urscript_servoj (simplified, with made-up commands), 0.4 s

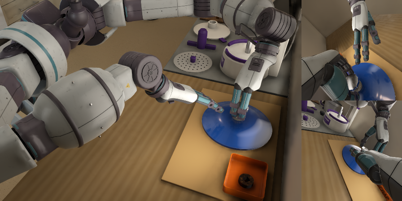R joints -37 112 91 131 87 -63 27, 616 -171 67, 1 0 -100, 76 64 1, 35, tips 73 128 92, 38 177 120, 6 190 126. L joints 134 27 -81 83 117 -74 -42, 781 -53 87, 0 1 -100, 13 99 1, 52, tips 21 -22 153, 29 -95 155, 5 -94 154. Torso joints 228. Base. Camera 785 -792 676, -29 71 -64, 93 38 -1
right: servoj([-0.6445, 1.9599, 1.5870, 2.2928, 1.5137, -1.1056, 0.4758])
right: rq_move(180)
right: set_thumb([0.073, 0.128, 0.092])
right: set_index([0.038, 0.177, 0.120])
right: set_middle([0.006, 0.190, 0.126])
left: servoj([2.3368, 0.4762, -1.4153, 1.4564, 2.0434, -1.2885, -0.7312])
left: rq_move(144)
left: set_thumb([0.021, -0.022, 0.153])
left: set_index([0.029, -0.095, 0.155])
left: set_middle([0.005, -0.094, 0.154])
set_torso([0.228])
set_base([0.000, 0.000, 0.0000])

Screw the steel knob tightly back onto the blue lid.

right: servoj([-0.6465, 1.9599, 1.5852, 2.2927, 1.5112, -1.1044, 0.4757])
right: set_index([0.037, 0.177, 0.119])
left: servoj([2.4516, 0.5663, -1.5647, 1.6835, 1.7225, -1.0233, 0.0546])
left: rq_move(134)
left: set_thumb([0.021, -0.020, 0.153])
left: set_index([0.030, -0.096, 0.154])
left: set_middle([0.005, -0.096, 0.154])
set_torso([0.229])
set_base([0.000, 0.000, -0.0003])
